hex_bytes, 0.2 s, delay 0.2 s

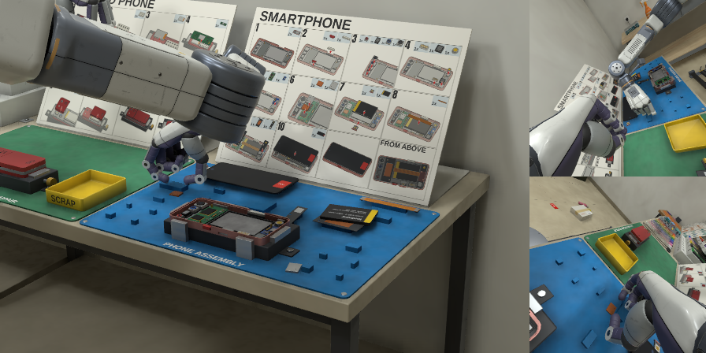R -154 545 1379, 0 100 0, -96 0 27, 14, tips 18 27 106, 17 68 108, 6 43 74, -10 40 66, -22 39 59. L -302 334 1495, 17 98 -11, -94 20 29, 0, tips 14 -39 123, 22 -48 125, 4 -49 124, -12 -51 122, -28 -53 110. Base. Camera 561, 0 36 93, 100 1 0

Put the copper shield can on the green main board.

8068058068077FB7FBDB2800800800800800800800800800800800800800800800800800800800800800FFF800800800800800800800800800800800800800800800800800800
